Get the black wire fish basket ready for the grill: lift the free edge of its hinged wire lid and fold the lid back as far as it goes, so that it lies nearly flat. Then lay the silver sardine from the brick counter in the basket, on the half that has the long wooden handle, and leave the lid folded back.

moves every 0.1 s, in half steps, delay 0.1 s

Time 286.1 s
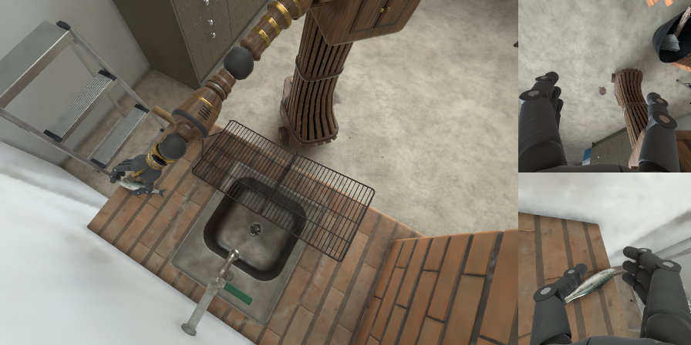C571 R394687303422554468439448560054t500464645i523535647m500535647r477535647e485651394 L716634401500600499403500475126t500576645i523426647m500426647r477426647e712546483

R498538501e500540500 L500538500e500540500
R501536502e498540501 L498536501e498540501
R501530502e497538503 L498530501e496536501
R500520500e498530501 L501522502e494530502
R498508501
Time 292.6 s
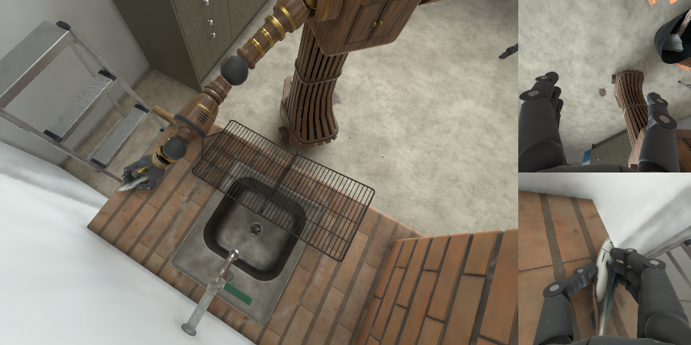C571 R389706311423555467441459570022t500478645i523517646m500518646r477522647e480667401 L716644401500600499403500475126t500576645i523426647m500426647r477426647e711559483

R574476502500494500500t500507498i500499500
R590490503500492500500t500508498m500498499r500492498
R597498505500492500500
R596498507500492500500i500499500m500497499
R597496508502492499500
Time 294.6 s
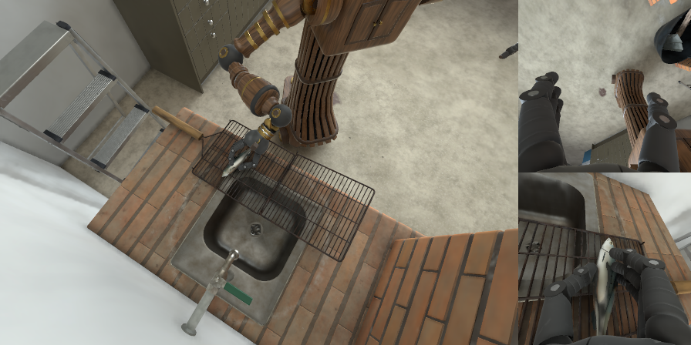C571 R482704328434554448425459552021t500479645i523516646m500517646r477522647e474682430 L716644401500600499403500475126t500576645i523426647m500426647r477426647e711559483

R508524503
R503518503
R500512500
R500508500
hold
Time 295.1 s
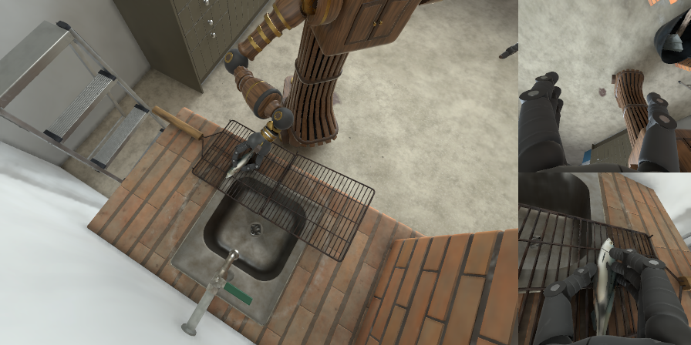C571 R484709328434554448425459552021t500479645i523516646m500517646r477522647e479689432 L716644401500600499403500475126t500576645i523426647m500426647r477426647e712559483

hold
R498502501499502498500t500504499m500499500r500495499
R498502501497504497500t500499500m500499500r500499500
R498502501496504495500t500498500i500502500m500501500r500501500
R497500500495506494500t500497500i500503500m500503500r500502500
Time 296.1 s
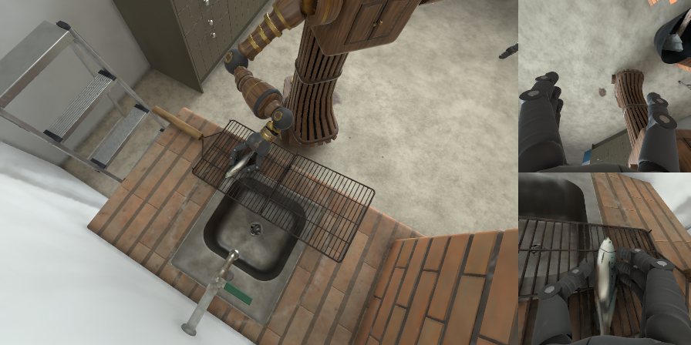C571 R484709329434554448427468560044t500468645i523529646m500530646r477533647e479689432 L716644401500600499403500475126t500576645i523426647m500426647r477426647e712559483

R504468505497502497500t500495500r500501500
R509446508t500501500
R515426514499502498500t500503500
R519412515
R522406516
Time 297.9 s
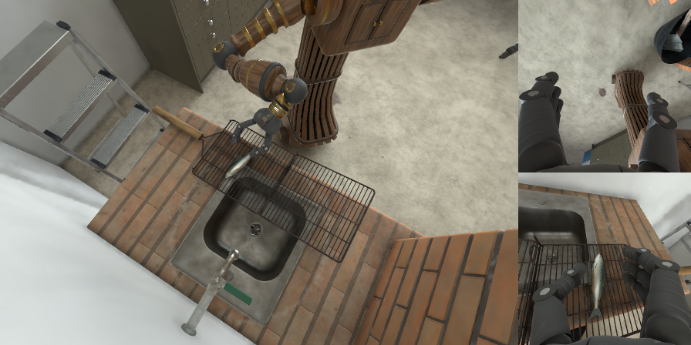C571 R490679334434555448427471562054t500463645i523535647m500535646r477535647e471672423 L716644401500600499403500475126t500576645i523426647m500426647r477426647e712559483

done
